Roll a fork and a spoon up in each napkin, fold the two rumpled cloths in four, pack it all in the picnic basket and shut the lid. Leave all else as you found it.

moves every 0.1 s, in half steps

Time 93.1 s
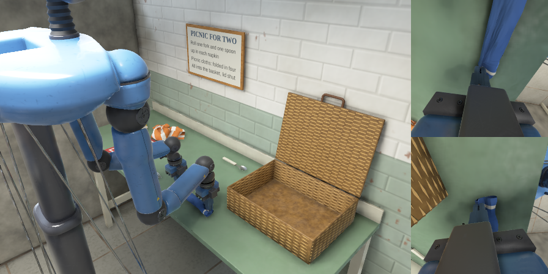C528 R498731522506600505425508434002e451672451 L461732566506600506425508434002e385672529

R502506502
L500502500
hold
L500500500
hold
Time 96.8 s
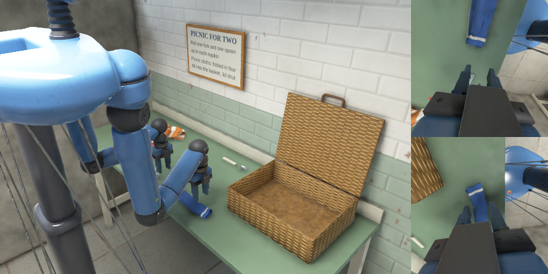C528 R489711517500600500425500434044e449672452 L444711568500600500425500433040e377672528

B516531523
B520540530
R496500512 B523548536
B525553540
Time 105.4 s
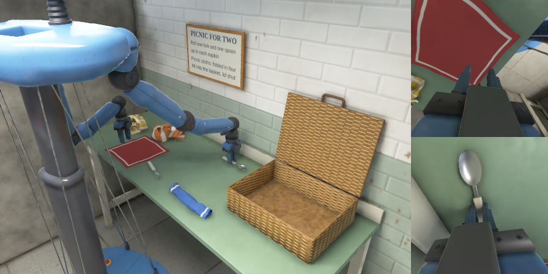C528 R528734619500600501425501434017e471648569 L380711644500600500452500412040e331672583

R488468498500498500500 L498500500
R471464502 L493500503
R455468505498496500500 L489500504
R434476509498494500500 L485498508
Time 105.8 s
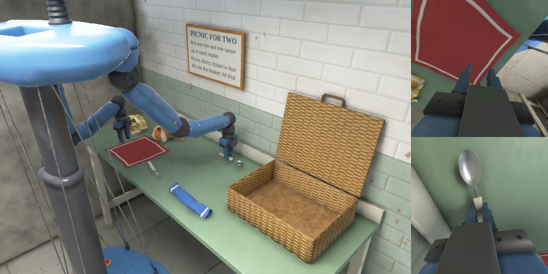C528 R522727619500600500426501432017e464654566 L379711644500600500452500412040e331672583

R417484512500492500500 L482498510
R407490513500490502500 L480500511
R403492514500490502500 L478500511
R403494514500490500500 L478500511
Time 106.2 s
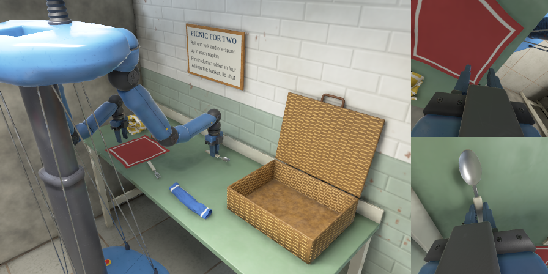C528 R505724622500600500430500428017e451662561 L375711646500600500452500412040e331672583

R403494514500490500500 L478498511
R403494514500490502500 L480498511
R403494514500490502500 L480500511
R403494514500492500500 L478500513
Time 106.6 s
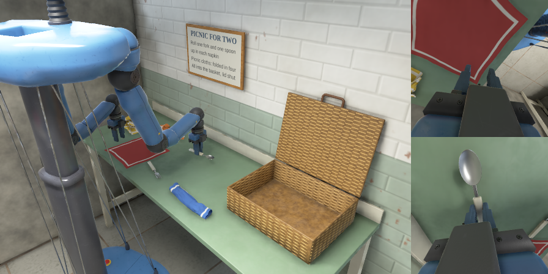C528 R483723625500600500436500423017e440667556 L370711649500600500452500412040e330672583

R403492514500492500500 L478500513
R403492514500490502500 L478500511
R403494514500490502500 L478498511
R405494514500490500500 L478498511
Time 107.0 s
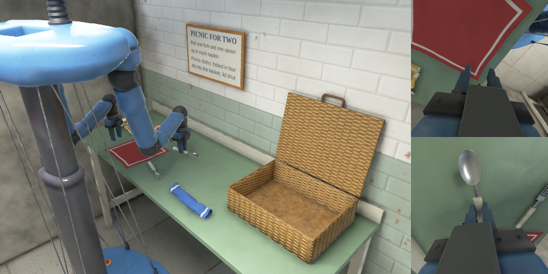C528 R461721628500600500442500419017e432669553 L365711652500600500452500412040e330672583

R405492514500490500500 L480500511
R403492514500490502500 L480500513
R405492514500492502500 L480500513
R415494514500492502500 L480500509
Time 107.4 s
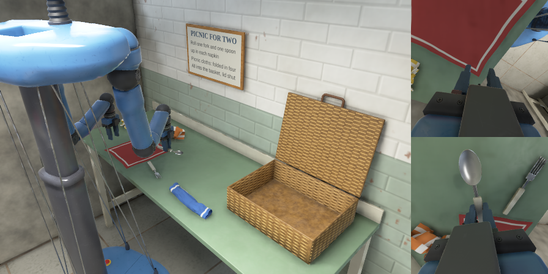C528 R437719631501600500449500414017e427669552 L360711655500600500452500412040e330672583

R430494512500492502500 L485500508
R448496507 L489498506
R469498504500498500500 L493498503
R486498502
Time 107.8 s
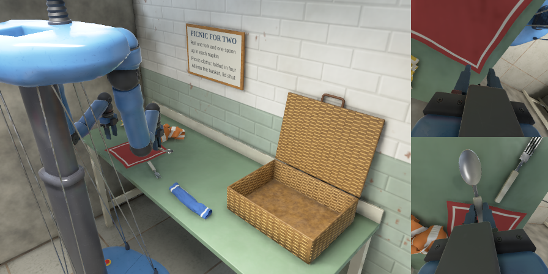C528 R425719633500600500452500412017e424669554 L358711656500600500452500412040e330672584

hold
L500500500
hold
hold
B500504498
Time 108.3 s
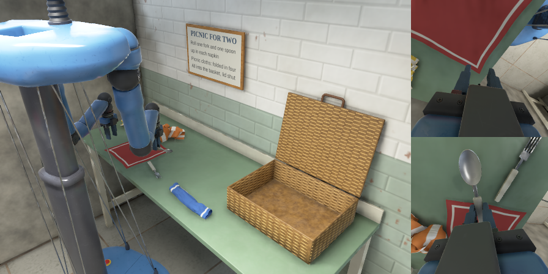C528 R425719633500600500452500412017e424669554 L358711656500600500452500412040e330672584

B499511493
B498519488
B497526484
B497532480
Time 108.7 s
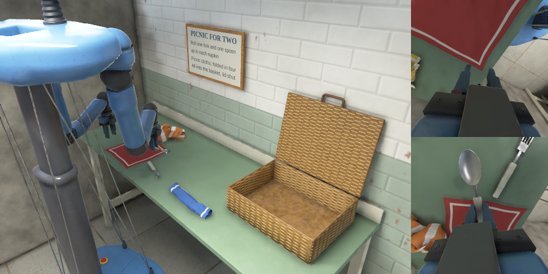C528 R420719634500600500449500414017e418669555 L354711660500600500448500414040e325672588

B497538477
B497543474
B496547471
B496549468
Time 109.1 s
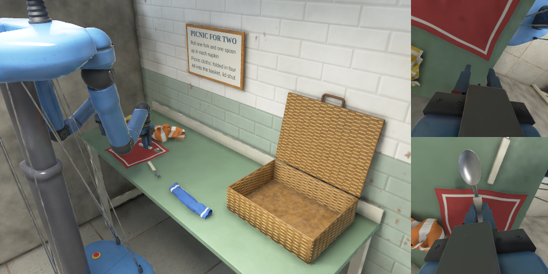C528 R410719638500600500442500419017e402669559 L347711669500600500441500419040e312672599

B496551467
L498500500 B496552468
B496552468
B496550468
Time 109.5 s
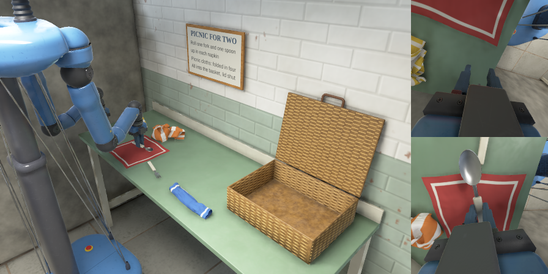C528 R399718643500600500434500425017e383669565 L339711680500600500433500426040e298672614

B496547470
B497544472
B497540475
B497534478
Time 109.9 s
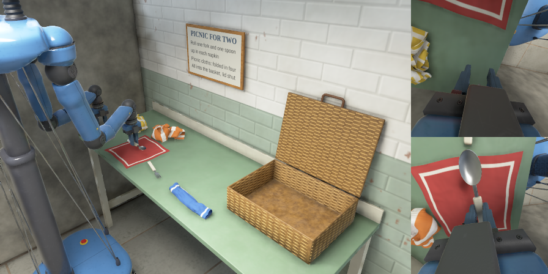C528 R391718647500600500428500430017e367669572 L334711690500600500428500431040e286672628

B497527482
B498521487
B498514492
B499506496
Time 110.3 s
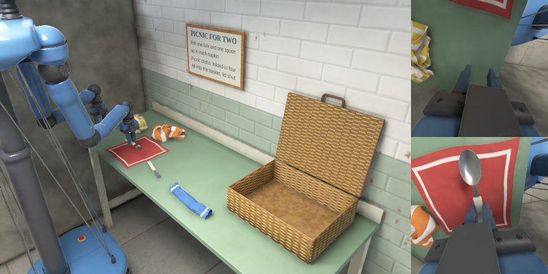C528 R387719650500600499425500434017e359669576 L331711695501600500425500434040e281672636

hold
hold
R502500498
hold
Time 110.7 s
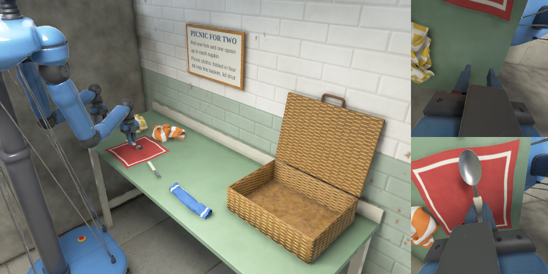C528 R387719650500600500425500434017e359669576 L332711694500600500425500434040e281672636

hold
R495504503
R492510503
R487520506
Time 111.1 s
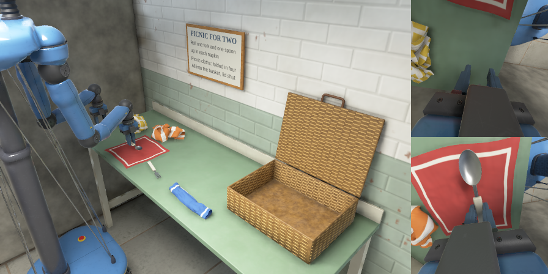C528 R386720651500600499425500434017e359669576 L331711695500600500425500434040e281672636

R480528509
R478534511
R478538511
R480538509
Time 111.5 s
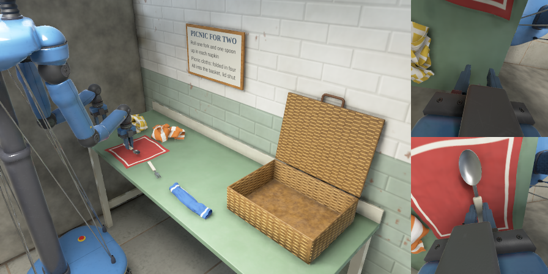C528 R381728653500600499425500434017e358669577 L332711695500600500425500434040e281672636

R487532506
R492526503
R496522501
R498514500
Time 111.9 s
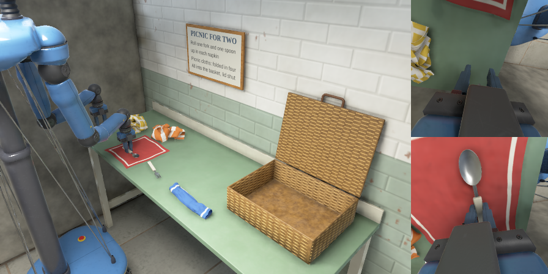C528 R380734654500600499425500434017e358669577 L332711695500600500425500434040e281672636

R500508500
hold
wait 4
R500498498
hold
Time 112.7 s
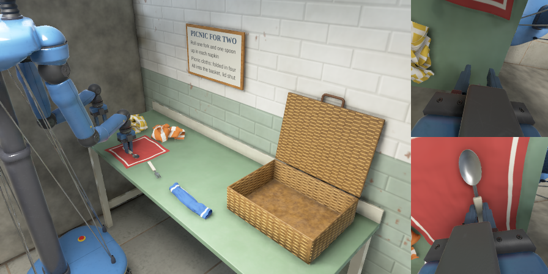C528 R380735654500600500425500434017e358669577 L332711695500600500425500434040e281672636

hold
hold
R500500500500500500519
hold
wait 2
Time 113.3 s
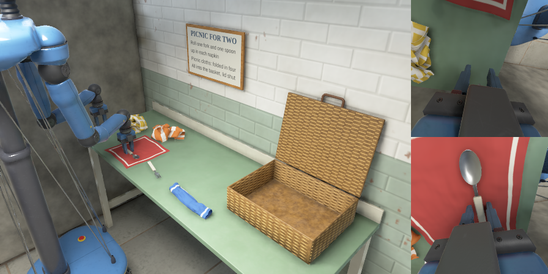C528 R380735654500600500425500434036e358669577 L332711695500600500425500434040e281672636

hold
hold
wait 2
R500494498
R502486498
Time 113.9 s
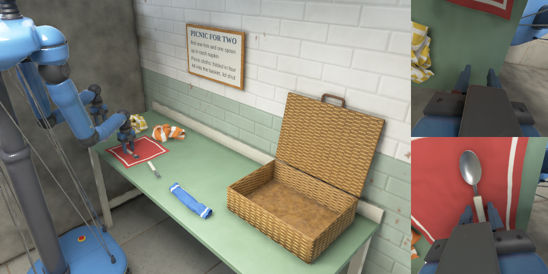C528 R380734653500600499425500434036e358669577 L332711695500600500425500434040e281672636

R503476496
R505466493
R515464482500502500500
R526468472500504500503
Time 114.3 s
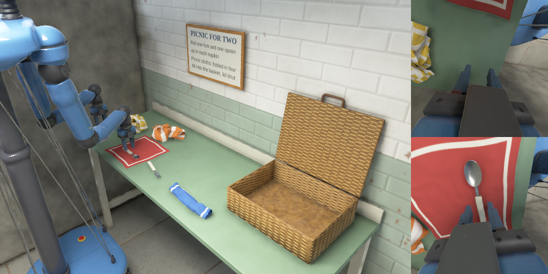C528 R382727651500600500425500434036e358669575 L332711695500600500425500434040e281672636

R536478459500506500500
R546488446500508500504
R555494439500510500500
R558498436500510500505
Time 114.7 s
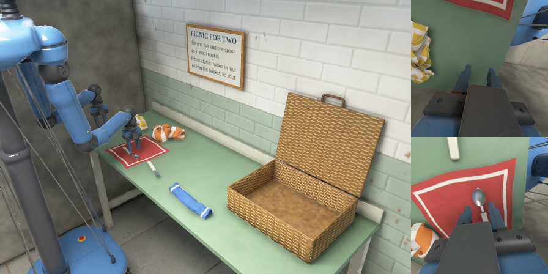C528 R393724639500600500420500439041e358671568 L332711695500600500425500434040e281672636

R556498435500510500500
R558498436500510500500
R558498436498510498500
R558498436498510498503
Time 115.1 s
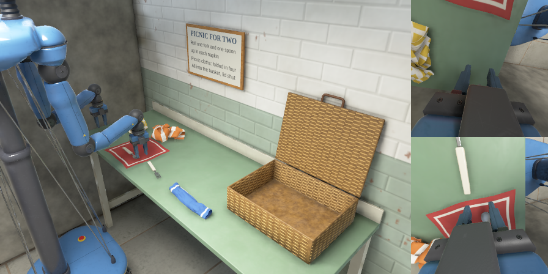C528 R406724624500600500416500446044e357672562 L332711695500600500425500434040e281672636

R556502437500508500500
R555508439500508500500
R548512446498508498500
R539516455498506498500
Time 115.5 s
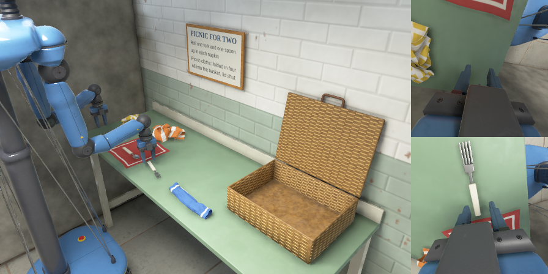C528 R418726612500600500413500451044e358672559 L332711695500600500425500434040e281672636

R527516470
R515512482500502500500
R507504491
hold
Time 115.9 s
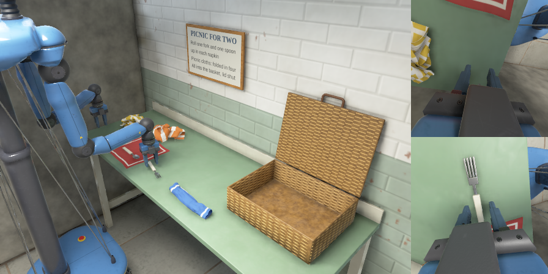C528 R421728608500600501412500452044e358672558 L332711695500600500425500434040e281672636

R500500500
hold
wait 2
R500502502
R500508502500500500496
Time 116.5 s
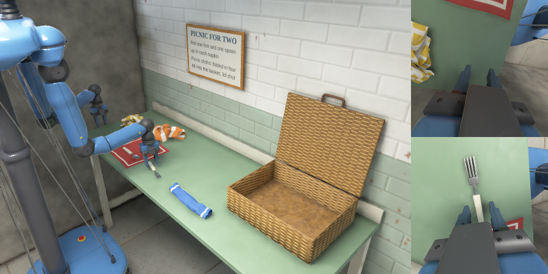C528 R421728608500600500412500452044e358672558 L332711695500600500425500434040e281672636

R500514502
R501520504500502500500
R501524506500502500497
R499522504500502500496
